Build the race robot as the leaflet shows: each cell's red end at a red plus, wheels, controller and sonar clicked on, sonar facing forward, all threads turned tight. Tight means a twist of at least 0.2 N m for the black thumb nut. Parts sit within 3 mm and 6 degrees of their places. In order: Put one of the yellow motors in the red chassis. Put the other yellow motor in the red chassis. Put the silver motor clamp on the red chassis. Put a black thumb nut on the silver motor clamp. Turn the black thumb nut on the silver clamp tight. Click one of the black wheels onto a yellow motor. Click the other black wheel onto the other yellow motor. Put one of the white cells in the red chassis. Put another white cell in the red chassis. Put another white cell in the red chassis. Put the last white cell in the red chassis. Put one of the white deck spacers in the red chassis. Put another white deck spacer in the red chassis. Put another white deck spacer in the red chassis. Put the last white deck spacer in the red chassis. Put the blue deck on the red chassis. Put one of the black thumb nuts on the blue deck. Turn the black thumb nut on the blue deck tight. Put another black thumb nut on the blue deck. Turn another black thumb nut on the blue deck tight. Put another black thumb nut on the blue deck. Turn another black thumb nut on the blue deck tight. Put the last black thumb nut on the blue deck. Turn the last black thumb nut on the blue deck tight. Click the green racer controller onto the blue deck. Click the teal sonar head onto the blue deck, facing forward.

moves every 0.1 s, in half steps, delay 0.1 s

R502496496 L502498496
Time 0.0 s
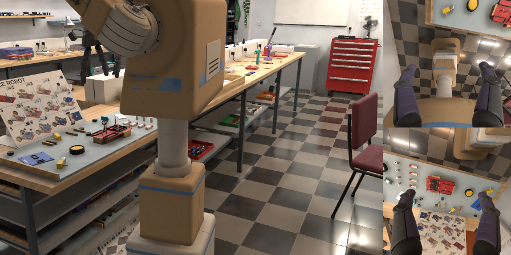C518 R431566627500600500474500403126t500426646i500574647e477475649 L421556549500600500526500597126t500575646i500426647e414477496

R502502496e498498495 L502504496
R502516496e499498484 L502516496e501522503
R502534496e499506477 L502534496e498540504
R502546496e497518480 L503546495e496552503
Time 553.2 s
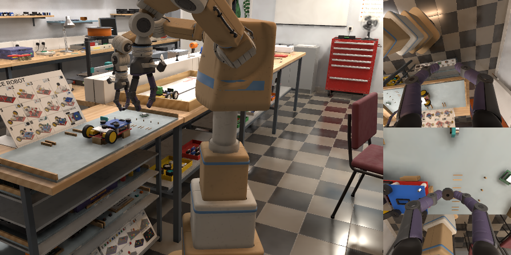C518 R417620681500600500543500590019t500483646i500519646e460522702 L464572519500600500443500418031t500524646i500477647e501490480

R495498461500426500500
R496498460499424502500e487504464
R497498462499426502500e490504472
R499498468500436500500
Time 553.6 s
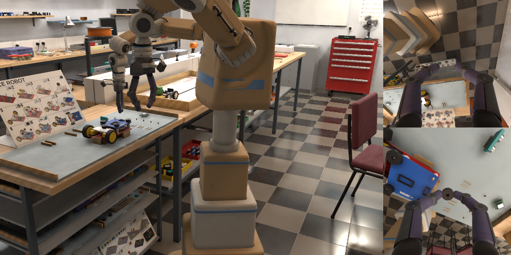C518 R415620673500600500492500600019t500483646i500519646e457523696 L464572519500600500443500418031t500524646i500477647e501490480

R498496474500448500500
R499496484500470500500
hold
R502498501500498500500
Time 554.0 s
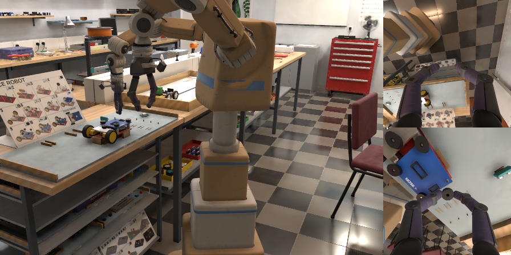C518 R414620667500600500456500590019t500483646i500519646e456522691 L464572519500600500443500418031t500524646i500477647e501490480

hold
hold
R504498500
hold
hold
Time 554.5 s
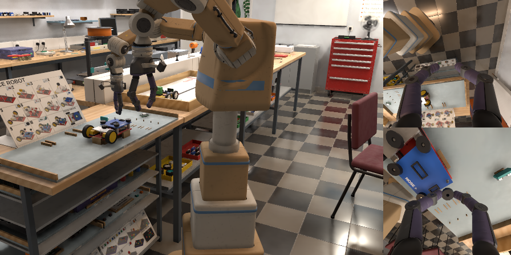C518 R414620667500600500455500589019t500483646i500519646e456522691 L464572519500600500443500418031t500524646i500477647e501490480

hold
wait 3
R491502495499490502500
R482508491499482502500
R483510489500484500500
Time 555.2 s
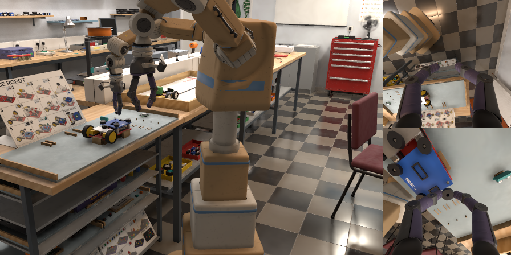C518 R413621666500600500451500587019t500483646i500519646e455523690 L464572519500600500443500418031t500524646i500477647e501490480

R488510492500490500500
R496508498499494502500
R502508501
R504506502
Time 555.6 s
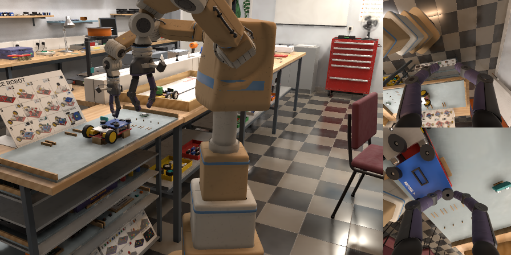C518 R410623665500600500445500584019t500483646i500519646e454525686 L464572519500600500443500418031t500524646i500477647e501490480

R502506501
R502504501
hold
hold
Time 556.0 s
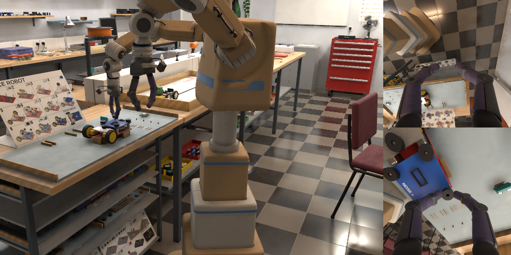C518 R410624665499600500445500584019t500483646i500519646e454526686 L464572519500600500443500418031t500524646i500477647e501490480

hold
hold
hold
R504498505
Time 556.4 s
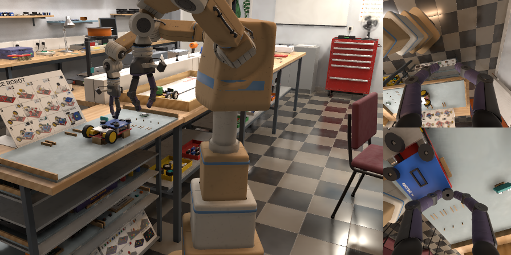C518 R410624665499600500445500584019t500483646i500519646e454526686 L464572519500600500443500418031t500524646i500477647e501490480

R506498505
hold
hold
hold
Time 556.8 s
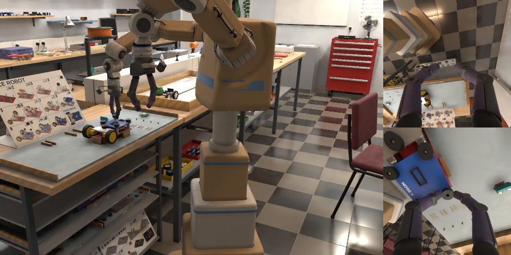C518 R410625665499600500445500584019t500483646i500519646e454526687 L464572519500600500443500418031t500524646i500477647e501490480

R504500502
R504502502
R504502502
R505502503500508500500
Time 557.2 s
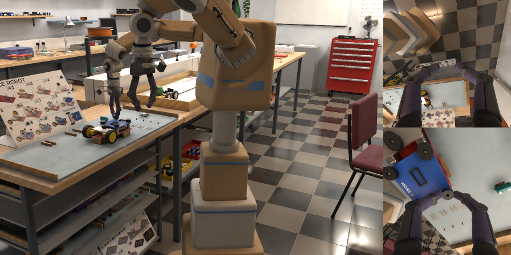C518 R410625665499600500445500584019t500483646i500519646e454526687 L464572519500600500443500418031t500524646i500477647e501490480

R504500502500544500500
R504500505501584498500
R504500505500608500500
R504500505500616500500
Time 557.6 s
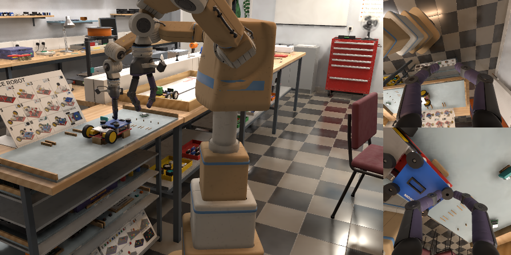C518 R410625665500600500480500598019t500483646i500518646e454528687 L464572519500600500443500418031t500524646i500477647e501490480

R504498505500618500500
R504500505498618499500
R504500505500616500500
R506498505501616498500
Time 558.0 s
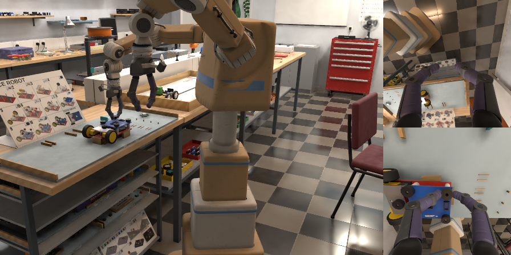C518 R410625665499600499557501582019t500482646i500517646e454532688 L464572519500600500443500418031t500524646i500477647e501490480

R506498505501614498500e500510491
R506500505500616500500e498502495
R506500505500614500500e498502495
R506498505501616498500e500508491
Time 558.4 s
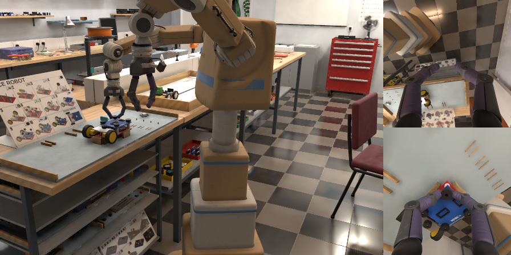C518 R410625665499600500599501516019t500481646i500517646e455534689 L464572518500600500443500418031t500524646i500477647e501489480

R506498505501614498500e498506490
R506500505501614498500e500506491
R508498506500616500500e499500497
R508498506500614500500e498498495
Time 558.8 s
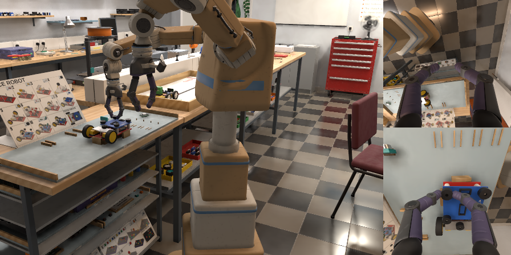C518 R410625665499600500580500440019t500482646i500517646e454535688 L464572518500600500443500418031t500524646i500477647e501490480

R508500506498614499500e498502495
R509500505499614497500e498504490
R509498505499616497500e497504492
R509498505501616498500e497506492
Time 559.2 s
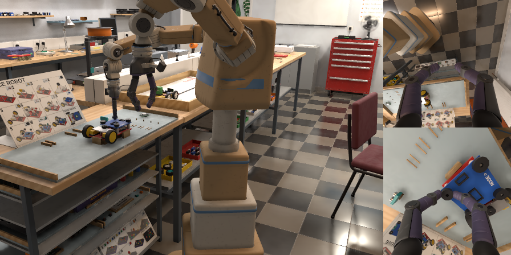C518 R410626665499600499513499401019t500483646i500518646e455534689 L464572519500600500443500418031t500524646i500477647e501489480

R510498503501616498500e499506493
R508498502500616500500e498502495
R508498502498614499500e497502494
R506498501498612499500e497504492
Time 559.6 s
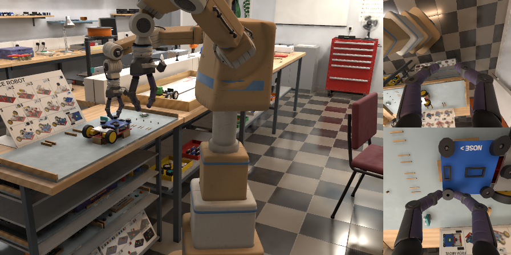C518 R410625665499600500438499421019t500484646i500519646e455535689 L464572519500600500443500418031t500524646i500477647e501490480

R506498501501616498500e497504487
R506498501500612500500e497502492
R506498501500614500500e499498493
R506498501498610499500
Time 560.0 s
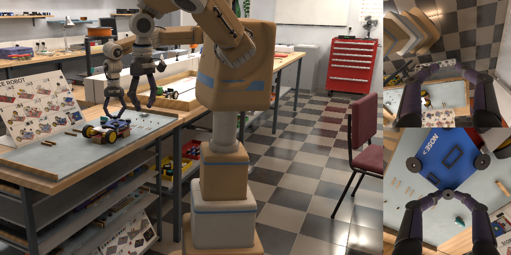C518 R410625665499600500401499490019t500484646i500519646e455535689 L464572519500600500443500418031t500524646i500477647e501490480

R504498502500570500500
R504498502500530500500
Rt500511496i500480492
hold
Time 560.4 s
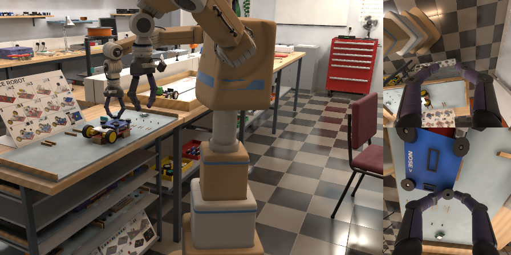C518 R410626665500600500405500531019t500484646i500519646e455536689 L464572519500600500443500418031t500524646i500477647e501490480

Rt500508497i500485494
Rt500503499i500495499
Rt500499500i500501501
Rt500497500i500503500
Rt500495500i500505500
hold
Rt500496500
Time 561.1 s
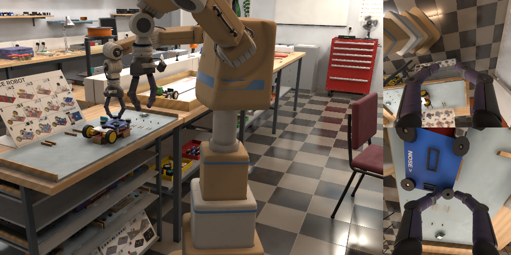C518 R410626666500600500405500531025t500481646i500522647e455536689 L464572519500600500443500418031t500524646i500477647e501490480

Ri500501500
R504496500t500497500i500499500
R502490501
R501486503500492500500
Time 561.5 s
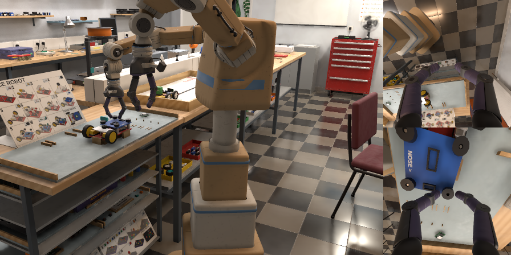C518 R410625666500600500405500531030t500478646i500524647e455536689 L464572519500600500443500418031t500524646i500477647e501490480

R499488502500456500500
R502494501500416500500
R502496501500392500500
R504498502500386500500e497478489
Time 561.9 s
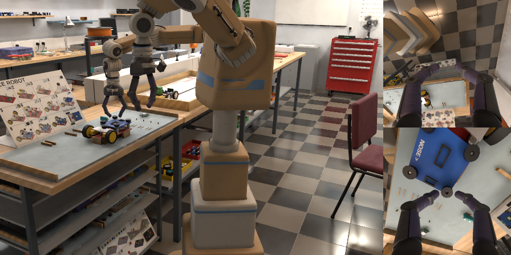C518 R410624666500600500400500492032t500476646i500524647e454534688 L464572519500600500443500418031t500524646i500477647e501490480

R504496502499386502500
R506496501500386500500
R504494502500386500500
R504498502500388500500
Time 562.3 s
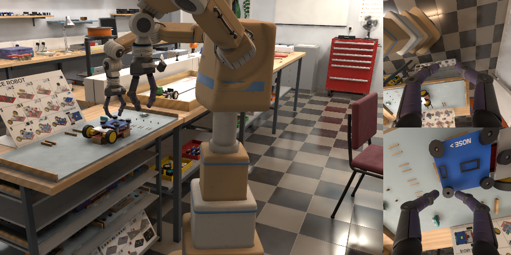C518 R410624666500600500436500423032t500476646i500524647e454529688 L464572519500600500443500418031t500524646i500477647e501490480

R502498501500386500500e497498489
R503498499499388502500
R504498500500386500500e497504492
R504496502500386500500e497508494
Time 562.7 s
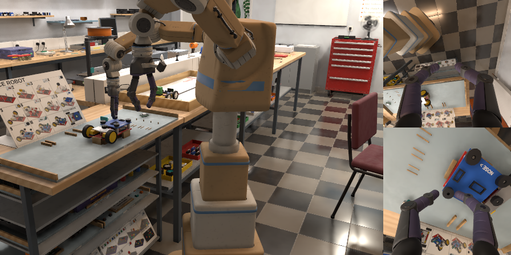C518 R410624666500600500511500401032t500476646i500524647e454527687 L464572519500600500443500418031t500524646i500477647e501490480

R504498500500388500500
R504500502499386502500e499504497
R502496501499388502500
R504496502502390501500e497506494
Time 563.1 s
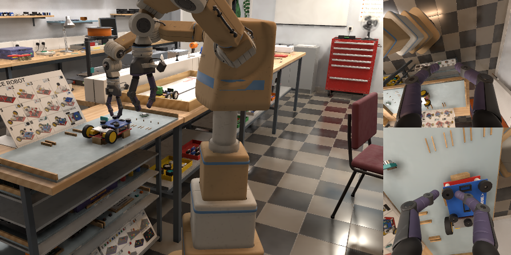C518 R410624666500600499579500439032t500476646i500524647e454527687 L464572519500600500443500418031t500524646i500477647e501490480

R504496500502386501500
R504498500500388500500e499506493
R502498501499386502500
R504498502499388502500e500506500
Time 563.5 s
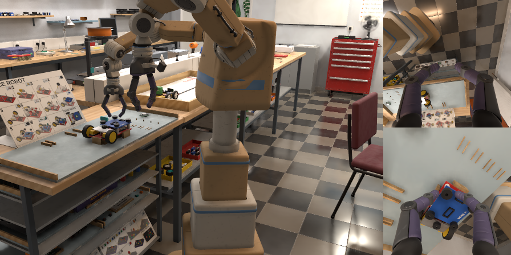C518 R410624666500600500599500514032t500476646i500524647e454527686 L464572519500600500443500418031t500524646i500477647e501490480

R504496502500388500500e501510494
R504498502500386500500
R503498499500386500500e497500489
R503496499499384502500e497502496
